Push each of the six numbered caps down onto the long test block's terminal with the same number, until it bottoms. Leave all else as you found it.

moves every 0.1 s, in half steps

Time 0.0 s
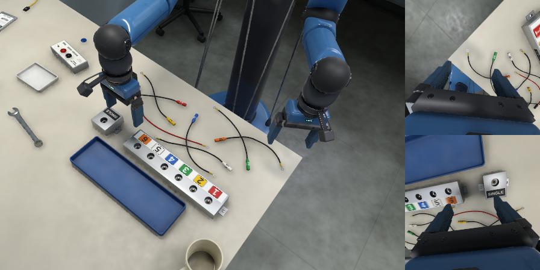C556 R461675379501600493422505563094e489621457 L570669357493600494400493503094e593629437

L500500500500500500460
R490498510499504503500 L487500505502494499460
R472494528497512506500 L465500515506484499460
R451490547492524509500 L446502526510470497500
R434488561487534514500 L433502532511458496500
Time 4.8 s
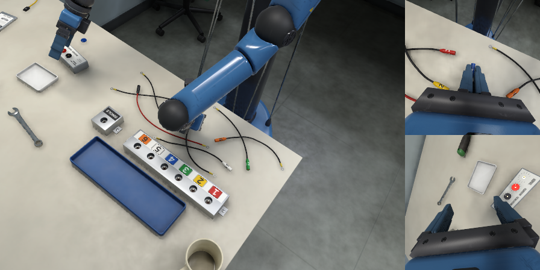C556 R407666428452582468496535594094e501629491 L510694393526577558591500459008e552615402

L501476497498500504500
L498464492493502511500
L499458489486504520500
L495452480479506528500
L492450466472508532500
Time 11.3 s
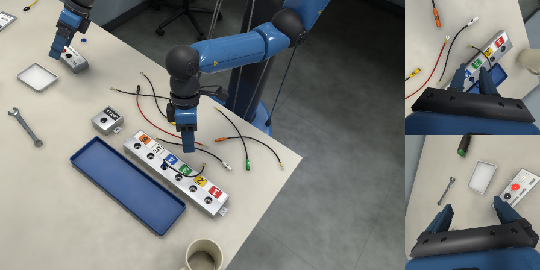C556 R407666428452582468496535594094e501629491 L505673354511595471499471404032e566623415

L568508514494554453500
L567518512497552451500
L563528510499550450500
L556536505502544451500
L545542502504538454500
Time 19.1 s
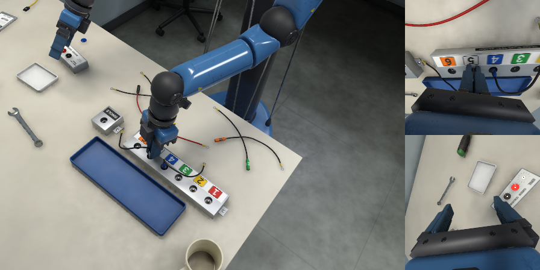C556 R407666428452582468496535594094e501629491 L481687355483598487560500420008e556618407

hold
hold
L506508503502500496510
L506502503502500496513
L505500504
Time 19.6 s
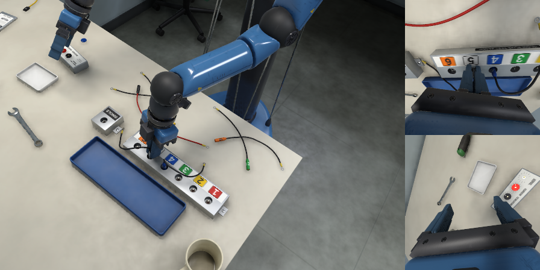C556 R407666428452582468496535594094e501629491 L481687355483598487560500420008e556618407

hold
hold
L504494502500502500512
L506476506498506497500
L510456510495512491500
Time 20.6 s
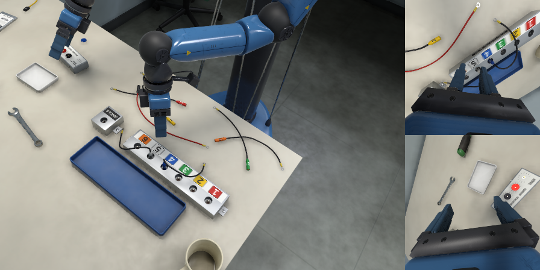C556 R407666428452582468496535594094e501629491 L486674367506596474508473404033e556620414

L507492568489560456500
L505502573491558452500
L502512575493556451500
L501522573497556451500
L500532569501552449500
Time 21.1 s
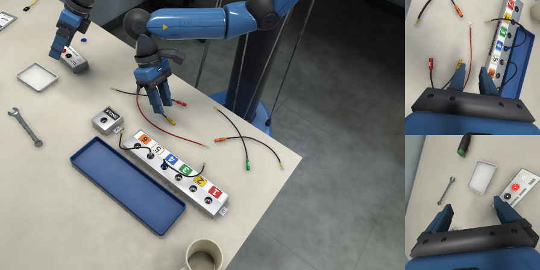C556 R407666428452582468496535594094e501629491 L487677387530586458444480419033e549618423

L501540555503546452500
L502544536504538459500
L502540520503524473500
L504532507502512487500
L503520501
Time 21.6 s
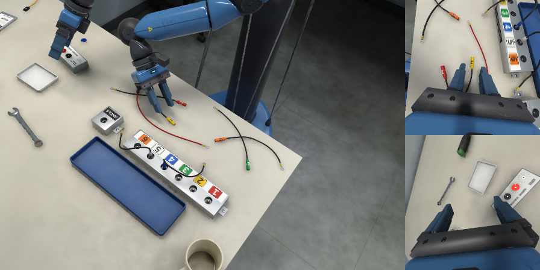C556 R407666428452582468496535594094e501629491 L487687394541577450423500437033e537610428

hold
hold
hold
L510508490500502500489
L518518478
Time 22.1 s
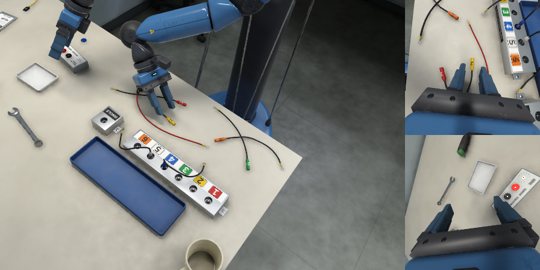C556 R407666428452582468496535594094e501629491 L488688393540577450422500437033e537610427

L520524475500502500500
L518522478500502500500
L511518487
L502512496
L500506500
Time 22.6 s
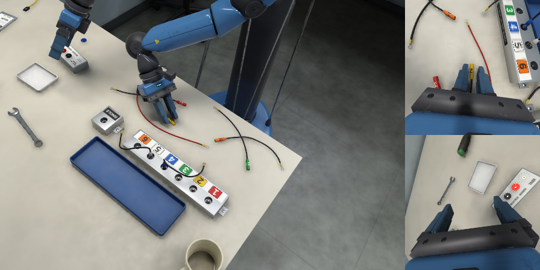C556 R407666428452582468496535594094e501629491 L491694389540577450422500438022e539611426

L500504500
L500502500
hold
L500502500500500500478
hold
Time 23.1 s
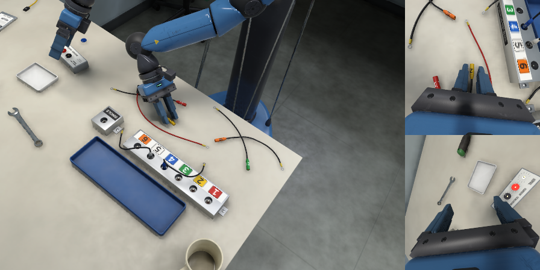C556 R407666428452582468496535594094e501629491 L491694389540577450422500438022e538611426

hold
hold
hold
hold
hold
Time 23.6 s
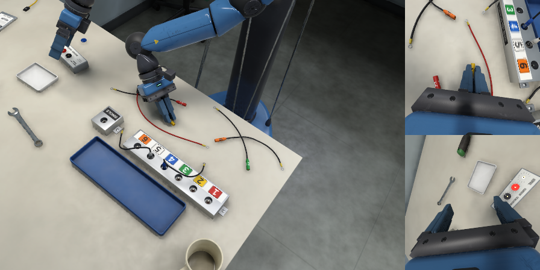C556 R407666428452582468496535594094e501629491 L491694389540577450422500438008e538611426

hold
L501490497499500503500
L504476495499498505500
L510464490495492512500
L517456481492484523500
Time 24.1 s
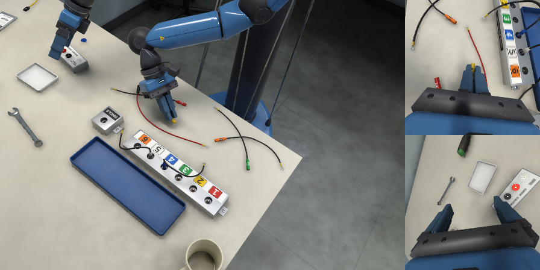C556 R407666428452582468496535594094e501629491 L492688387536579450425493435008e545616426

L527450466488474535500
L536448454485466546500
L542454441486462552500
L544460431487462554500
L542466425488460555500
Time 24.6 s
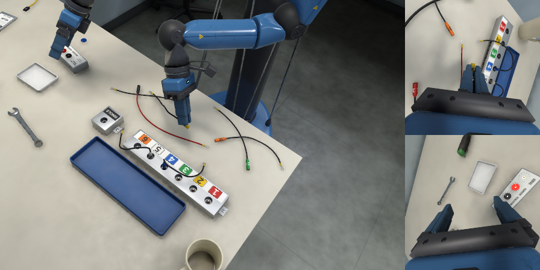C556 R407666428452582468496535594094e501629491 L503676372515584448462457418008e569626425

L540474422492458555500
L535480420495458556500
L529484421497460555500
L523492424499460554500
L517498428502460556500
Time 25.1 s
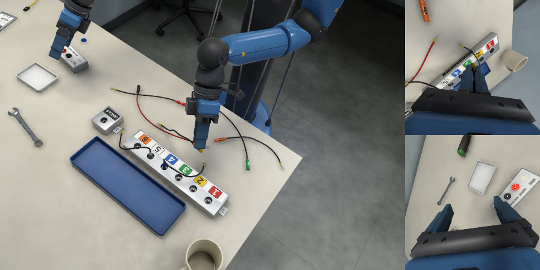C556 R407666428452582468496535594094e501629491 L511672350490584447523450416008e583628426

L508504433507462556500
L502510439508462555500
L497516446510462554500
L492522454513464555500
L489526465514468549500
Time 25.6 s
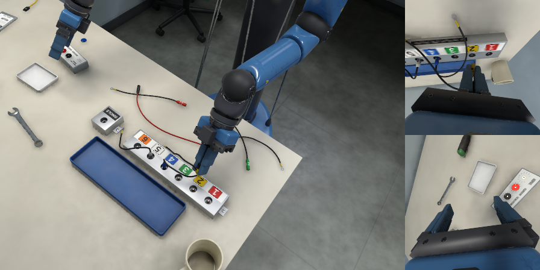C556 R407666428452582468496535594094e501629491 L511676335466578447570484431008e586628425

L488528475514474540500
L488532484509484525500
L491532489504492511500
L496518493
L499504498501500502500
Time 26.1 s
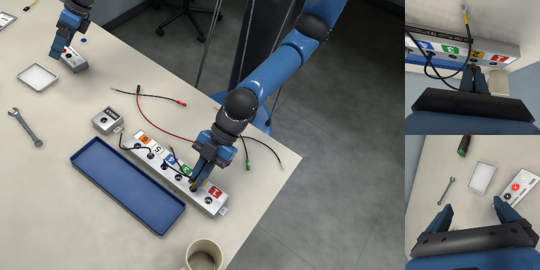C556 R407666428452582468496535594094e501629491 L509682331459575448579500438008e584628423

hold
L501500502
hold
hold
hold
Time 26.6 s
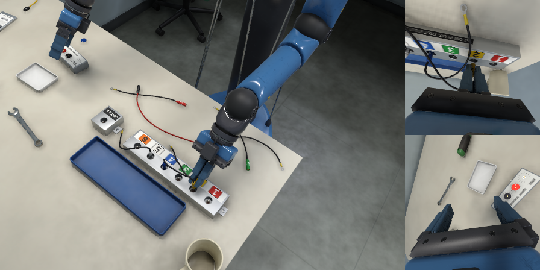C556 R407666428452582468496535594094e501629491 L509682331459575448579500438008e585628423

L500506500
L499510498
L499510498
L500508500
L501508502
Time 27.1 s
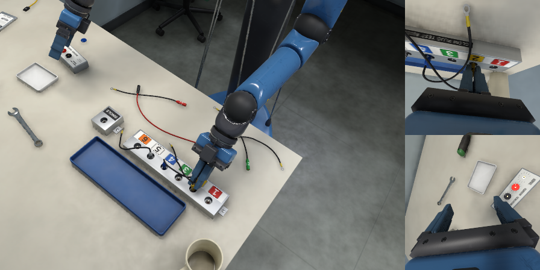C556 R407666428452582468496535594094e501629491 L509685331459575448579500438008e584628422

L500508500
L500508500
L501506502
L501508502
hold
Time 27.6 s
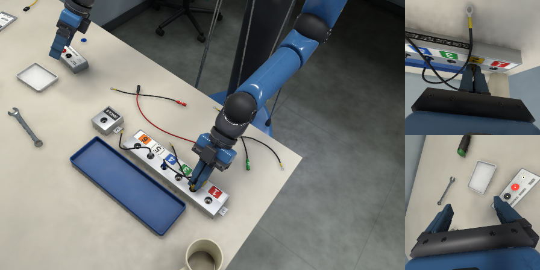C556 R407666428452582468496535594094e501629491 L509686331458574447579500438008e584628422

hold
L503508505513500490500
L507508508525500479500
L508504509533500474500
L510504513539500471500
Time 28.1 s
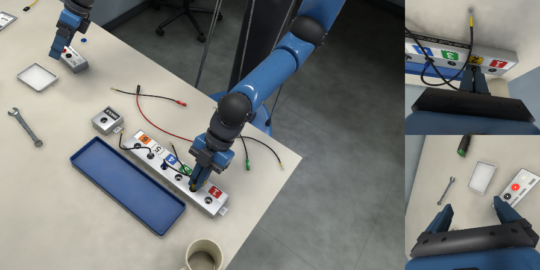C556 R407666428452582468496535594094e501629491 L510686332470588462579500438008e580627417

L509502511535500473500
L506502510528500477500
L505508509519500485500
L505516509509500492500
L506522506507500496500
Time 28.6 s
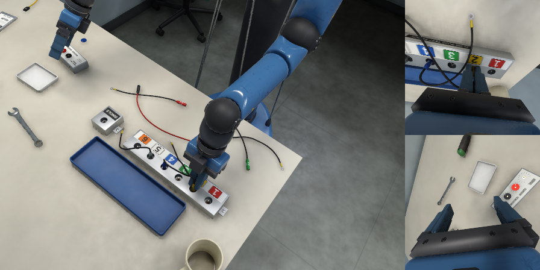C556 R407666428452582467496535594094e501629491 L510686332482596477579500439008e571623407

L506526506508500493500
L504526507513500490500
L503526505515500489500
L504526507511500491500
hold
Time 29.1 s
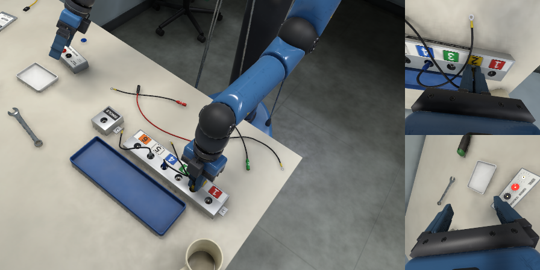C556 R407666428452582468496535594094e501629491 L510687332487598483579500439008e568621403

hold
L506518506
L506516506505502497510
L504510507505502497508
L504502507503500498513
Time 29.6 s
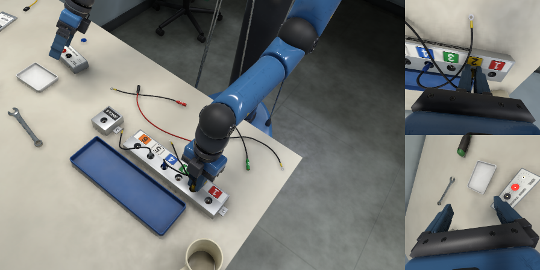C556 R407666428452582468496535594094e501629491 L510688333488598484579500438018e568621403

L502498503
L501490502500498500515
L506474506502492503500
L510458513504484507500
L512458516506464515500
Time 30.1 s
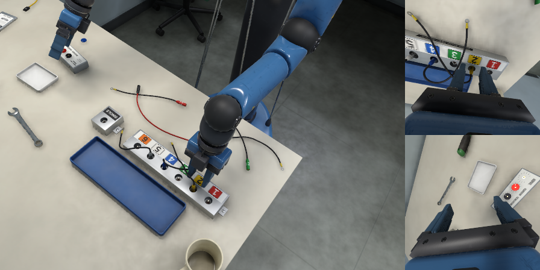C556 R407666428452582468496535594094e501629491 L512681335485598485585505447033e570622405

L515466522508442523500
L519472526513432527500
L522476531517428530500
L525482539520428530500
L528486544522428531500
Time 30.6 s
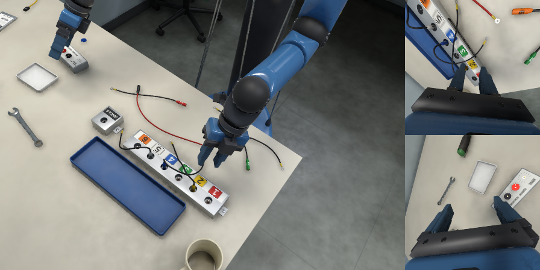C556 R407666428452582468496535594094e501629491 L517675343471594484595530505033e581627416

L531490547524430530500
L533494553527430531500
L535500556530432531500
L536506558531432530500
L536512558533434529500
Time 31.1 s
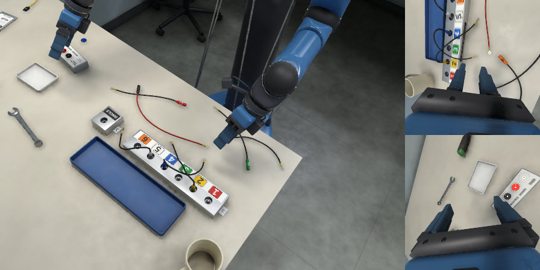C556 R407666428452582468496535594094e501629491 L527674359454587483551542575033e594629435

L534516559536436530500
L530522557538436531500
L527528551540438530500
L522532543540444530500
L514536533538450527500
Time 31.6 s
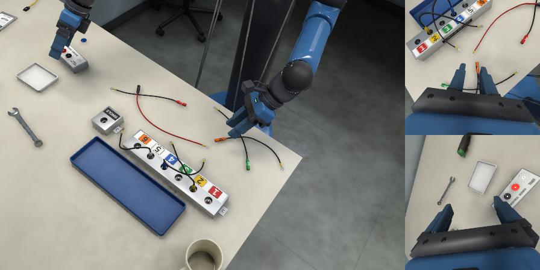C556 R407666428452582468496535594094e501629491 L534681373439577483489514598033e603625454

L507540521530462520500
L502538512519476512500
L501524506510488506500
hold
hold
hold
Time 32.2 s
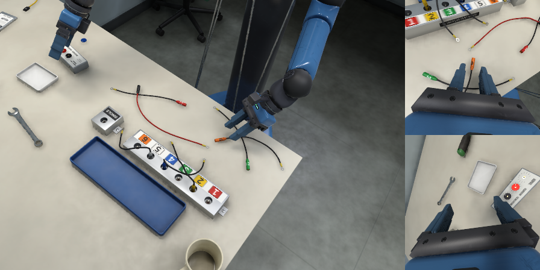C556 R407666428452582468496535594094e501629491 L535688376436574482473499596033e603624457

L486508496498502501488
L474518494
L474522494
L478522494
L486518496
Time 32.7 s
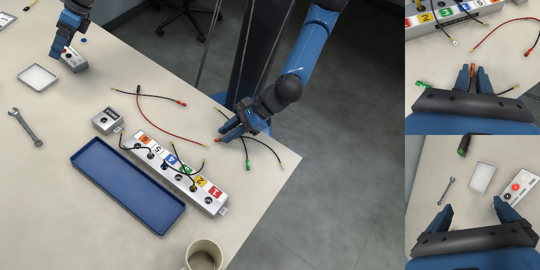C556 R407666428452582468496535594094e501629491 L529692374435574482473500596021e603626452

L496512500
L500506500500502500500
L500502500
L500502500
L500502500500500500479
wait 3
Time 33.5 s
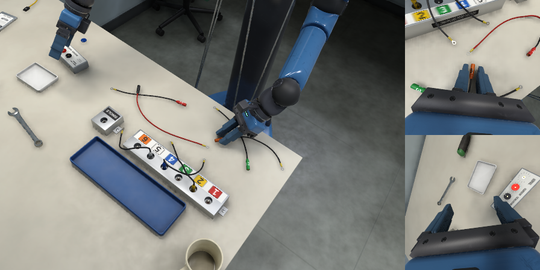C556 R407666428452582468496535594094e501629491 L529694374435574483474500597021e602626451

hold
hold
hold
hold
hold
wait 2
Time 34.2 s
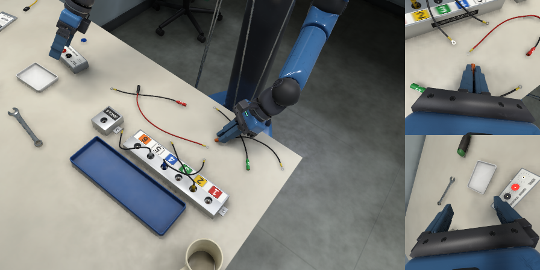C556 R407666428452582468496535594094e501629491 L529694374435574483475500597008e602626451

L496482500496504498500
L491462501488510495500
L480454502477522492500
L470454504466534489500
L461456504458542487500
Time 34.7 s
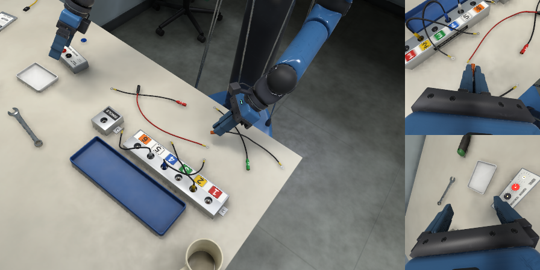C556 R407666428452582468496535594094e501629491 L525685374437575481491518598008e605626451

L454460504456546484500
L446464503456548484500
L444468502456548484500
L441474502456546484500
L437478499456546484500
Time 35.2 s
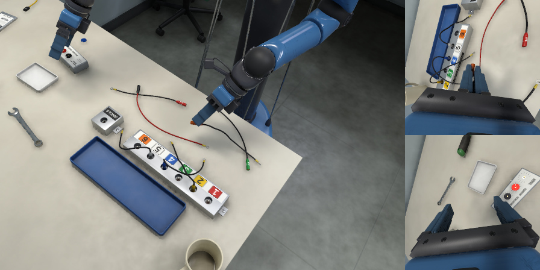C556 R407666428452582468496535594094e501629491 L510675375440576476538554575008e605627443

L436482497457548481500
L437484495459548480500
L438488492459548480500
L438492489459548480500
L443496489458546478500
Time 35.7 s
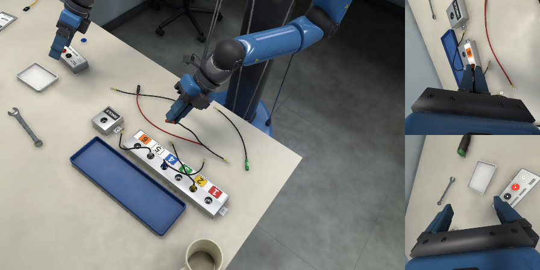C556 R407666428452582468496535594094e501629491 L492672373442577472574564522008e593629432

L446498487458546478500
L450500485459548477500
L453504483459548477500
L457508481459548477500
L463512480461548476500
